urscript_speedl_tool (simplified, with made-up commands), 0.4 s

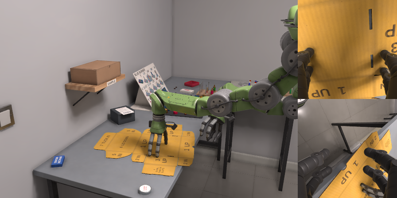R 282 599 1201, -44 79 -43, -56 -62 -55, 60, tips 18 -38 147, 18 37 146, -18 37 146, -18 -37 146. L 36 645 1190, -2 100 1, -36 0 -93, 118, tips 18 66 149, 18 -68 149, -18 -74 147, -18 72 147. Base. Camera 1525, -1 31 95, 100 2 0

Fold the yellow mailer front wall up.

right: speedl(in_tool([0.003, -0.011, -0.011, 0.00, 0.05, -0.06]), a=5)
right: rq_move(134)
right: set_thumb([0.000, 0.000, 0.000])
right: set_index([0.000, 0.000, 0.000])
right: set_middle([0.000, 0.000, 0.000])
right: set_ring([0.000, 0.000, 0.000])
left: speedl(in_tool([-0.027, 0.017, -0.007, -0.02, -0.26, -0.41]), a=5)
left: rq_move(0)
left: set_thumb([0.001, 0.019, -0.006])
left: set_index([0.000, -0.022, -0.008])
left: set_middle([0.000, -0.003, 0.000])
left: set_ring([0.000, 0.004, -0.001])
set_base([0.000, 0.000, 0.000])
